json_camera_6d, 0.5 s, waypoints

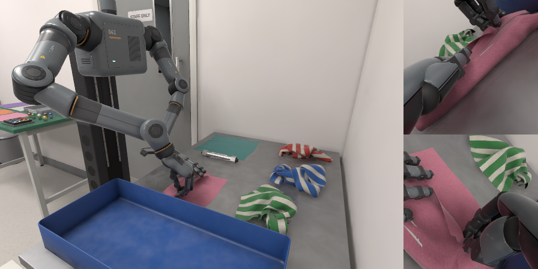R -75 185 749, -16 92 35, 97 21 -11, 0, tips 18 46 120, 25 58 125, 6 56 124, -13 52 121. L -80 190 909, 27 96 10, -73 14 66, 27, tips 58 -103 74, 33 -140 100, 6 -153 101, -22 -144 97. Base. Camera 1260, 0 -95 -32
{"right": {"position": [-0.075, 0.185, 0.749], "rotation": [0.180, -0.319, 0.931, 0.970, 0.214, -0.114], "gripper": 0.000, "thumb": [0.018, 0.046, 0.120], "index": [0.025, 0.058, 0.125], "middle": [0.006, 0.056, 0.124], "ring": [-0.013, 0.052, 0.121]}, "left": {"position": [-0.080, 0.190, 0.909], "rotation": [-0.623, 0.251, -0.741, -0.734, 0.138, 0.664], "gripper": 0.027, "thumb": [0.058, -0.103, 0.074], "index": [0.033, -0.140, 0.100], "middle": [0.006, -0.153, 0.101], "ring": [-0.022, -0.144, 0.097]}, "base": [0.000, 0.000, 0.000]}

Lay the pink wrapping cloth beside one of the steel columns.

{"right": {"position": [-0.071, 0.185, 0.745], "rotation": [0.180, -0.319, 0.930, 0.970, 0.214, -0.115], "gripper": 0.017, "thumb": [0.017, 0.031, 0.124], "index": [0.025, 0.062, 0.125], "middle": [0.006, 0.062, 0.124], "ring": [-0.014, 0.062, 0.121]}, "left": {"position": [-0.080, 0.190, 0.909], "rotation": [-0.623, 0.251, -0.741, -0.734, 0.139, 0.664], "gripper": 0.027, "thumb": [0.058, -0.103, 0.074], "index": [0.034, -0.143, 0.097], "middle": [0.006, -0.153, 0.101], "ring": [-0.022, -0.145, 0.097]}, "base": [0.000, 0.000, 0.000]}
